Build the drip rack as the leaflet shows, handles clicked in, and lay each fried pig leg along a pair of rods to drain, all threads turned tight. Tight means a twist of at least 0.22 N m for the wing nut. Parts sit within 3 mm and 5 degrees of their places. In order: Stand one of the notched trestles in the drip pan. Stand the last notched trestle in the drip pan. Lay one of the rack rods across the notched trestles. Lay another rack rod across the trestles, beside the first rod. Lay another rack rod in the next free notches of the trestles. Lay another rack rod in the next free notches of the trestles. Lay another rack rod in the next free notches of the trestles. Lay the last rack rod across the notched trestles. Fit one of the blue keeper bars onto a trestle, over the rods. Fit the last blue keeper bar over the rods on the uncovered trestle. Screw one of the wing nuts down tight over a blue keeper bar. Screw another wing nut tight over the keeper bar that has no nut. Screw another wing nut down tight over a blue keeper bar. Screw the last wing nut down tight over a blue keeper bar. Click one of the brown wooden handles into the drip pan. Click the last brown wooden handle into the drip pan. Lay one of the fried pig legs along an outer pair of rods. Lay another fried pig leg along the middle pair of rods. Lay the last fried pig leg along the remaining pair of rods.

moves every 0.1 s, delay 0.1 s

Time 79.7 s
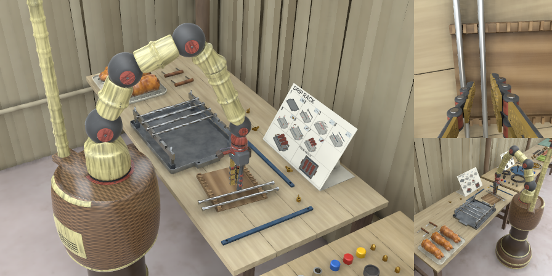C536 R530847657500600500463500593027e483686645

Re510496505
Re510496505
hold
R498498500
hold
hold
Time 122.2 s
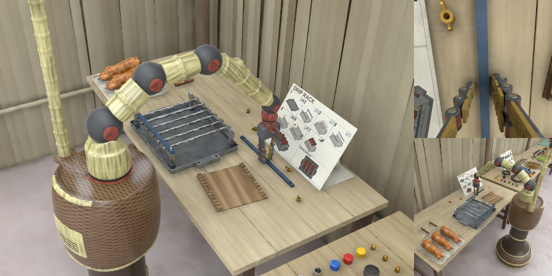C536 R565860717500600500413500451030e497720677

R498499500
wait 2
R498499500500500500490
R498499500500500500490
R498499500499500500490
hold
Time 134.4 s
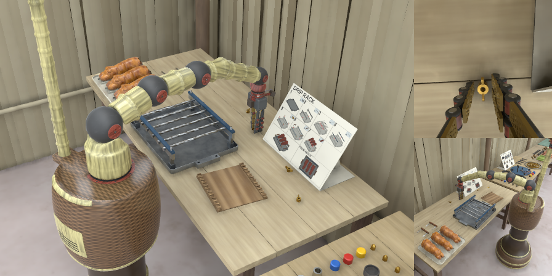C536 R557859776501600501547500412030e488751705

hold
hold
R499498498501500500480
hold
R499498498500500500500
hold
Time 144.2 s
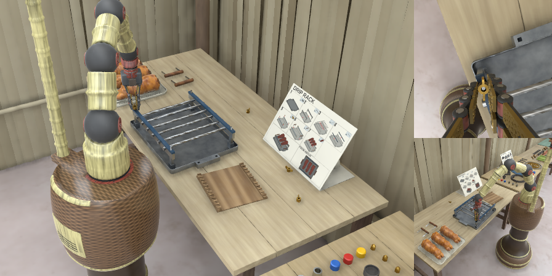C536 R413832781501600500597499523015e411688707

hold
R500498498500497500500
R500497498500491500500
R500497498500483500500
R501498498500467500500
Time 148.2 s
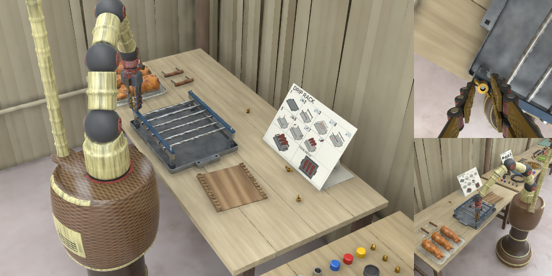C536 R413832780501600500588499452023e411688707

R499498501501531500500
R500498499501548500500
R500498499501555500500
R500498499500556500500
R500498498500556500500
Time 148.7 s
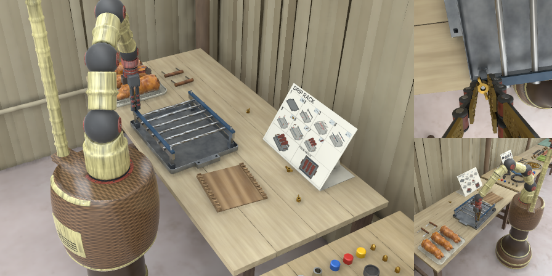C536 R413832781501600500532500405016e411688707

R500498498501557500500
R500498498501557500500
R500498498500556500500
R500498498500556500500
R500498498500556500500
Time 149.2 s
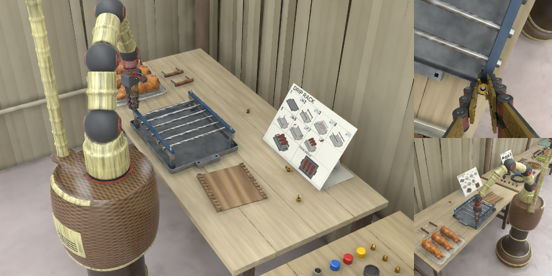C536 R413832781501600500433501426015e411688707

R500498498501557500500
R500498498501557500500
R500498498500556501500
R500498498500556501500
R500498498501556500500
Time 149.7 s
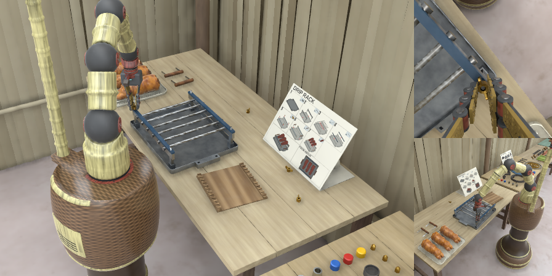C536 R413832781501600500403501523015e411688707

R499498498501556500500
R499498498500557500500
R500498499500557500500
R500498499501556500500
R500498499501556500500
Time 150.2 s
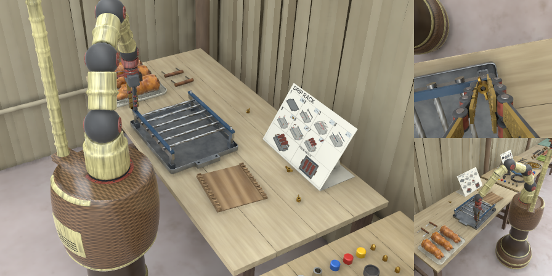C536 R413832781501600500474500596015e411688707

R500498499501556500500
R500498499501556500500
R500498499500557499500
R500498499500557499500
R499498499501556500500
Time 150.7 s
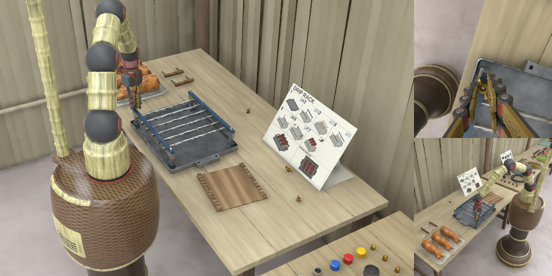C536 R413832781501600500572500569015e411688707

R500498499501552500500
R500498499500533500500
hold
hold
hold
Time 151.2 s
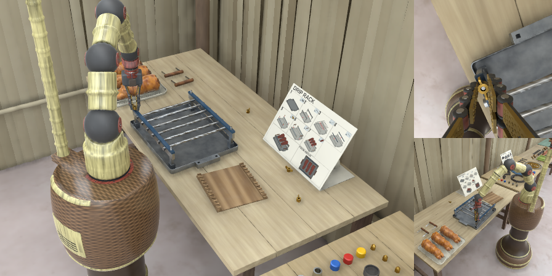C536 R413832781500600500599500516015e412688707

R500498499501500499533
Re500501508
R500498499500499500500
R500498499500498500500
R500498498500497500500
R500498497500496500500
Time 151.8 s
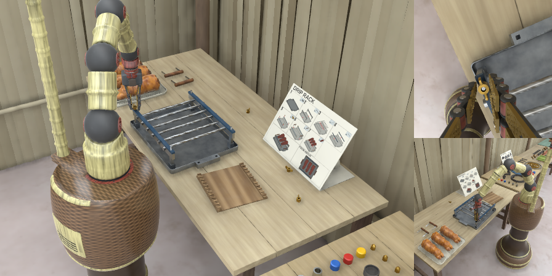C536 R413832781500600500598500517025e411688707

R500498498500492500500
R500498499500484500500
R500498499500467500500
R500498498500451500500
R500498498500444500500
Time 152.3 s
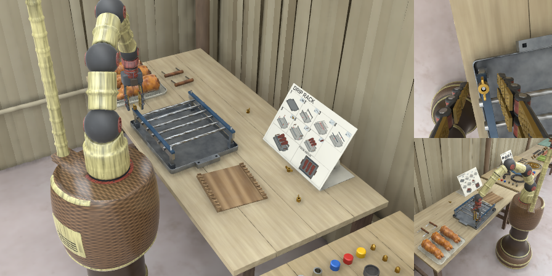C536 R413832781500600500589500546048e411688707

R500498498500443500500
R500498499500443500500
R500498499500442500500
R500498499500442500500
R500498498500442500500
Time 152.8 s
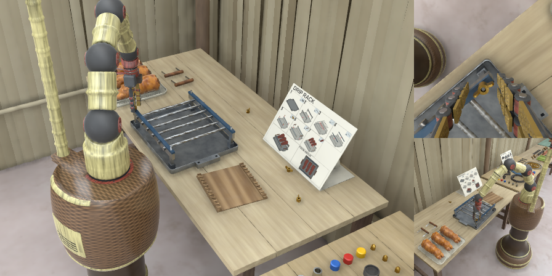C536 R413832781501600500502500600048e411688707

R500498498499443500500
R501498499499443500500
R501498499500442500500
R500498499500442500500
R500498498500443500500
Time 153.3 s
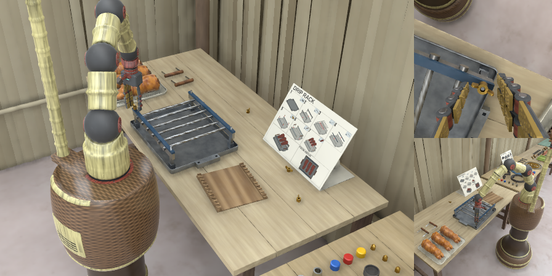C536 R413832781501600500412501547048e411688707

R500498499500443500500
R500498499500442500500
R500498499500442500500
R500498498499443500500
R500498498499443500500
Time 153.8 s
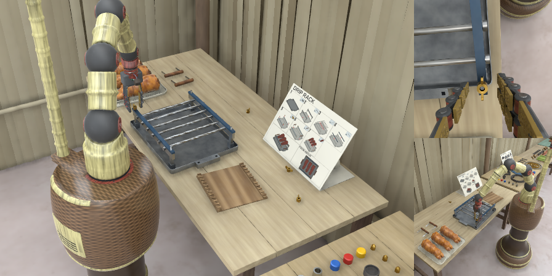C536 R413832781501600500418501443048e411688707

R500498499500442500500
R500498499500442500500
R500498499500443500500
R500498499500443500500
R500498499500442500500
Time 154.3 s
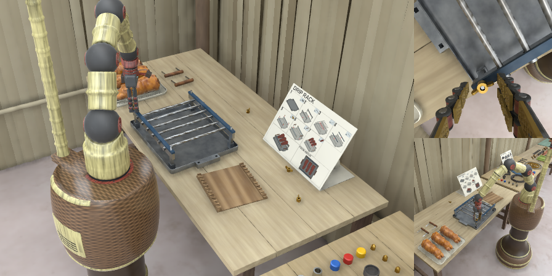C536 R413832781501600500512500401048e411688707

R500498498500442500500
R500498498500443501500
R500498498500447500500
R500498499500467500500
R500498499500488500500
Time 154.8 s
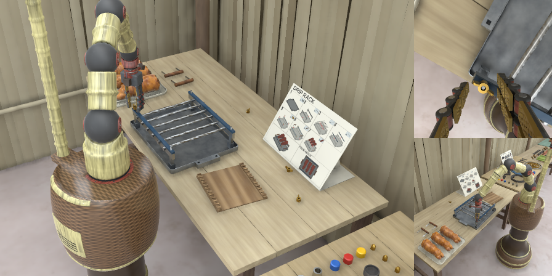C536 R413832781501600500593499463048e411688707

hold
hold
R500498498500499500460
R500498499500498500500
R500499499500498500500
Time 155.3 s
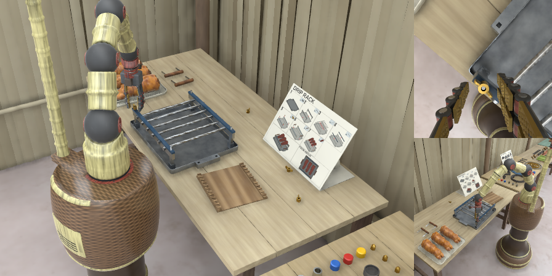C536 R413832781501600500597499474048e411688707

hold
hold
R500498499500501500500
R500498499500506500500
R500498500501514500500
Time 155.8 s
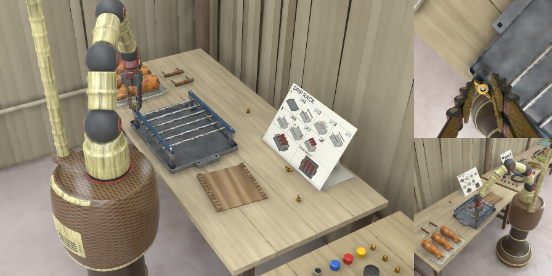C536 R413832781501600500597499475025e411688707

R500498499501531500500
R500498499501549500500
R500498498500557500500
R499498498500559500500
R499498498500559500500
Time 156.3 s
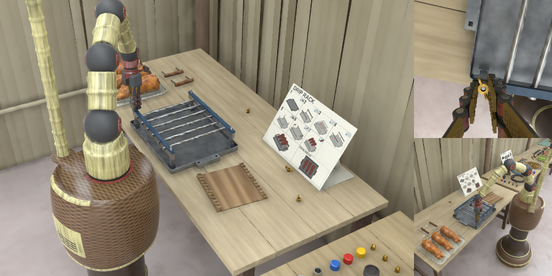C536 R413832781501600500560500420015e411688707

R500498498500559500500
R500498498500559500500
R500498498500559500500
R500498498500559500500
R500498498500558500500
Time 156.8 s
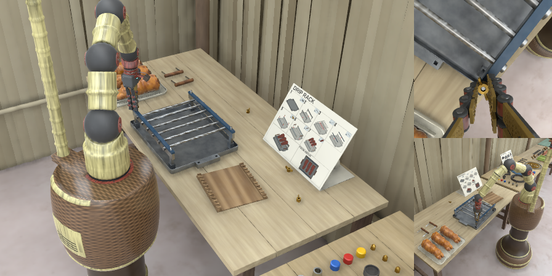C536 R413832781501600500454501411015e411688707

R500498498500558500500
R499498498500559500500
R499498498500559500500
R500498498500559500500
R500498499500559500500
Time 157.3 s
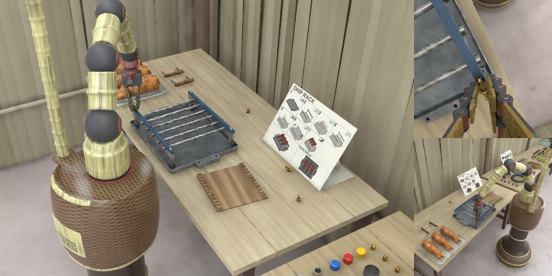C536 R413832781501600500400501501015e411688707

R500498499500559500500
R500498499501559500500
R500498499501559500500
R500498499500558500500
R500498499500558500500
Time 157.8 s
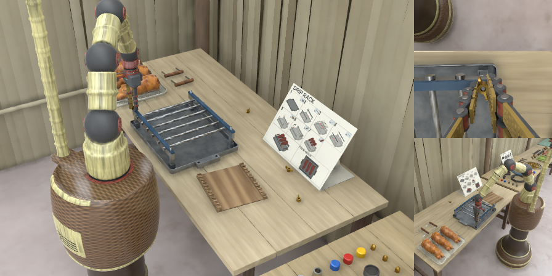C536 R413832781501600500457500590015e411688707

R500498499501559499500
R499498499501559499500
R499498499501559499500
R500498499500559500500
R500498499500559500500
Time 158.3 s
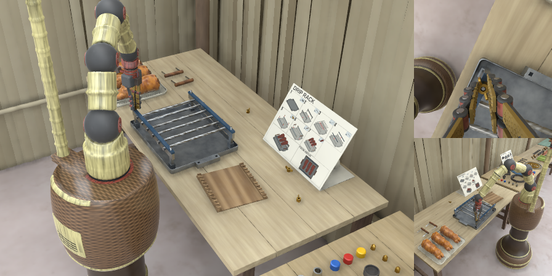C536 R413833781501600500562499578015e411688707

R500498499500554500500
R500498499500534499500
R500498499500512499500
hold
hold
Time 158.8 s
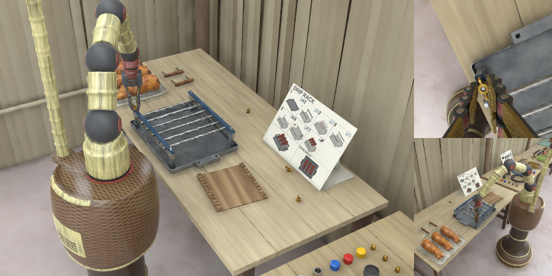C536 R413833781500600500599500515015e412689707

R500498499500500499533
R500498499500499499500
Re500499507
R500498499500498500500
R500498499500497500500
R500498498500496500500
R500497498500492500500
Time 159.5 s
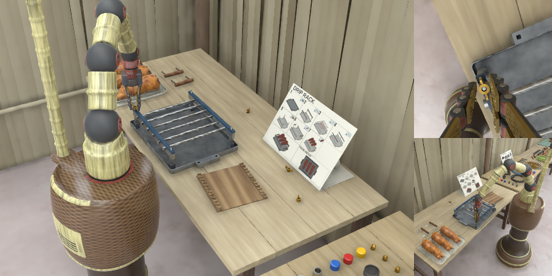C536 R413832781500600500598500518025e411688708

R500496498500484500500
R500497498500467500500
R500498498500451500500
R500498499500444500500
R500498499500443500500
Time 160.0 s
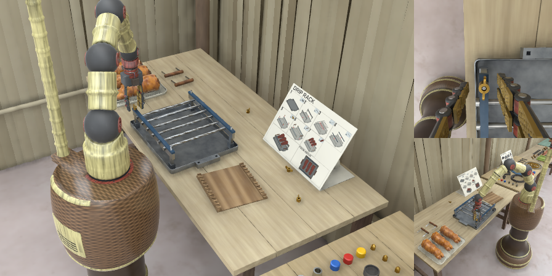C536 R413832781500600500578500562048e411688707

R500498498500443500500
R500498498500443500500
R500498499500442500500
R500498499500442500500
R501498498500443500500
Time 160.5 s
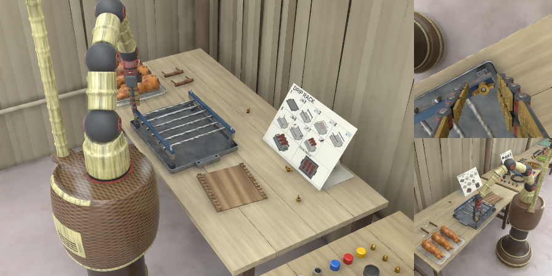C536 R413832781501600500481500598048e411688707

R501498498499443500500
R500498499499442500500
R500498499500442500500
R500498499500443500500
R500498498500443500500
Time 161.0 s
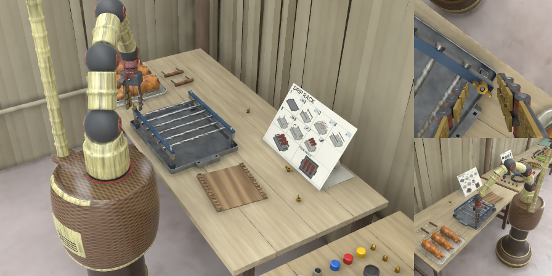C536 R413832781501600500404501528048e411688707

R500498498500442500500
R500498499500442500500
R500498499500443500500
R500499499499443500500
R500498498499442500500
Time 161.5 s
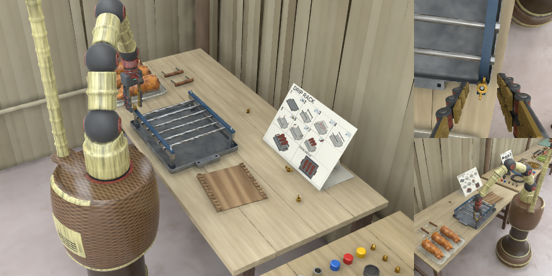C536 R413832781501600500431501428048e411688707

R500498499500442500500
R500498499500443500500
R500498498500443500500
R500498498500442500500
R500498498500442500500
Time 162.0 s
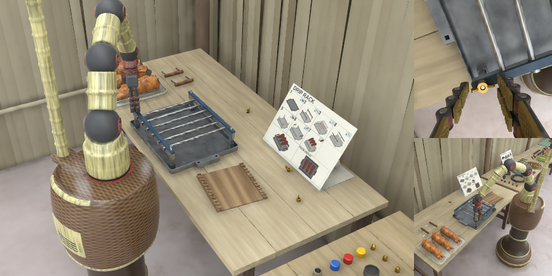C536 R413832781501600500532500405048e411688707

R500498499500443501500
R500498499500447501500
R500498499500467500500
R500498498500488500500
hold
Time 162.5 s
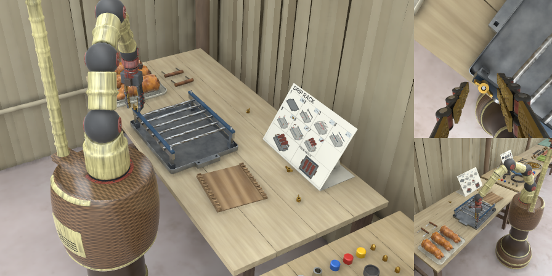C536 R413832781501600500595500470048e411688707

hold
R500498499500500500460
R501498500500498500500
R501499500
R500500499500499500500
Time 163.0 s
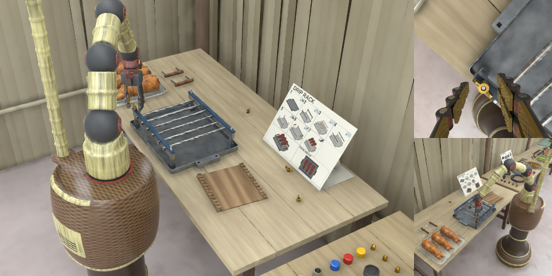C536 R413832781500600500597500474048e411688707

hold
R500499498500501500500
R500498498501506500500
R500498499501513500500
R500498500500531500500
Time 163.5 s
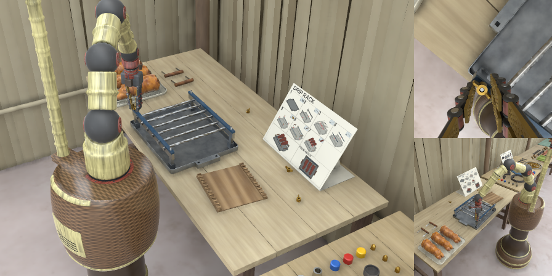C536 R413833781500600500595500468022e412688707

R499498499500549500500
R499498498500557499500
R499498498501559499500
R500498498501559500500
R500498498500559500500
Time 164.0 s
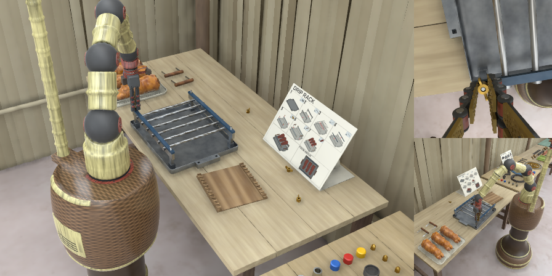C536 R413833781501600501529500404015e411688707

R500498498500559500500
R500498498500559500500
R500498498500559500500
R500498498500558500500
R500498498500558500500
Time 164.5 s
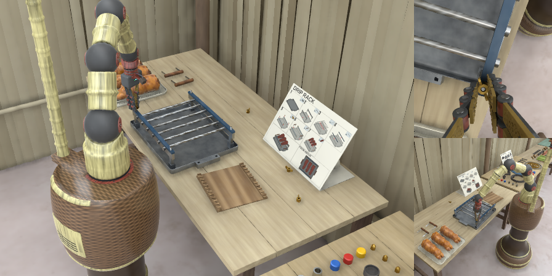C536 R413833781501600500427501432015e411688707

R500498499500559500500
R500498499500559500500
R500498499501559500500
R500498499501559500500
R500498499500559500500
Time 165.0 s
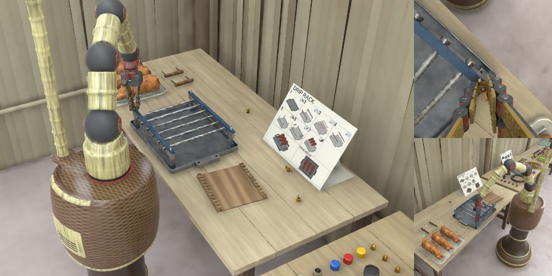C536 R413833781500600500406500535015e411688707

R500498499500559500500
R499498499500558499500
R499498499500558499500
R499498499501559499500
R500498499501559500500
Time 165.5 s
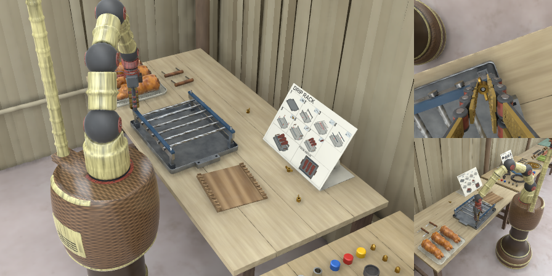C536 R413833781501600500490500599015e411689707

R500498499501559500500
R500498499500559500500
R500498499500558500500
R500498498500558499500
R500498498500555499500
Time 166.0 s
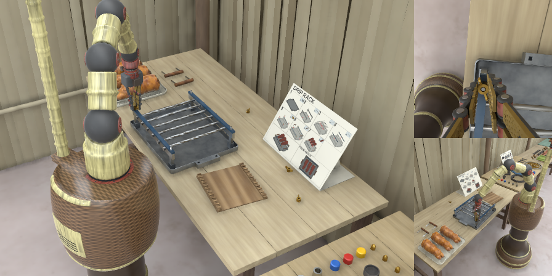C536 R413833781500600500585500553015e412689707

R500498498500534499500
R500498498500512500500
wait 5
R500498497
hold
hold
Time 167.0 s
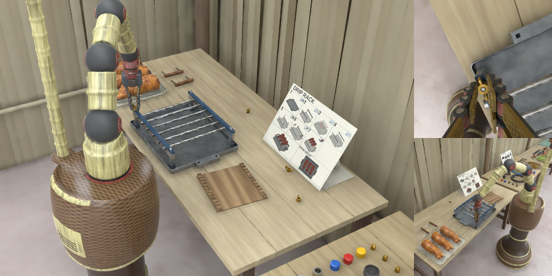C536 R413833781500600500599500514015e412689707

R500498498500500499533
R500498498500499499500
hold
R501498498500498500500
R501498498500498500500
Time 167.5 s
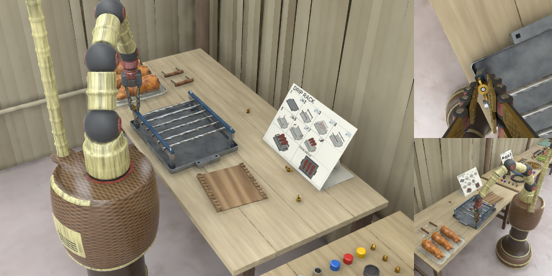C536 R413833781501600500599499515015e411689707

R500498498500496500500
R500496498500491500500
R500495499500484500500
R500496499500468500500
R500498499500453500500
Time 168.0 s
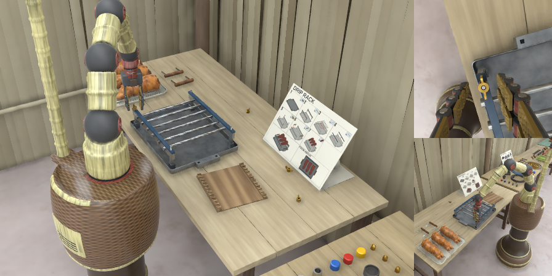C536 R413832780501600500593499536048e411688706

R500498499500446500500
R500498498499445500500
R500498498499444500500
R500498499500444500500
R500498499500445500500
